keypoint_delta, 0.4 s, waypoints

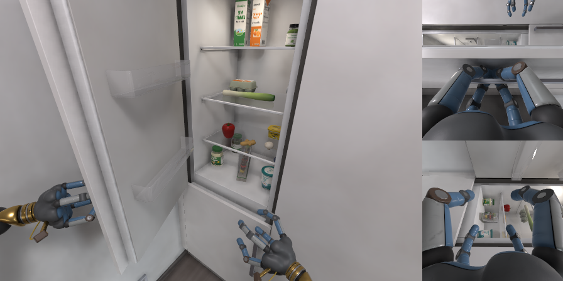R 152 621 513, -54 1 84, 59 -71 38, 112, tips 0 -66 179, 66 0 179, 0 65 179, -66 0 179. L -353 446 495, 92 0 39, 27 71 -65, 1, tips 0 8 170, 7 -2 171, -2 -12 175, -11 -2 175. Base. Head -3 26. Camera 785, 0 44 90, 100 0 0

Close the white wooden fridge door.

R534503426469501450450495484t500499500i499500500m500500500r500500501 L497498494498499505500505499t500489492i476502482m502532475r531502475 B500500500
